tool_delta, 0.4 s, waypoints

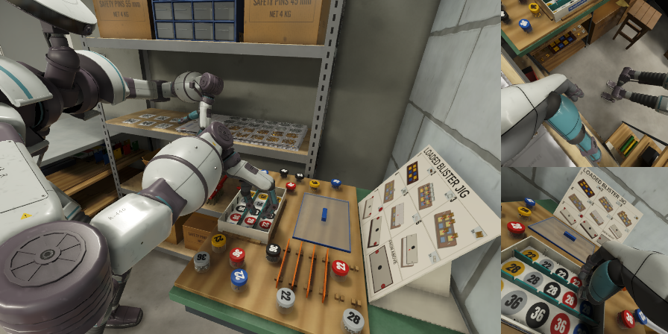R 42 442 604, 8 100 -3, 95 -9 -30, 15, tips 21 40 153, 33 75 154, 9 76 155. L -280 368 1078, -73 67 13, -52 -67 52, 119, tips 21 14 152, 30 -130 154, 6 -130 154. Base. Camera 1352, 2 44 90, 100 -4 0

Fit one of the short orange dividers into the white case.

R461555476500498500499t500500500i500500500m501499500 L500500500501500500500 B500500500
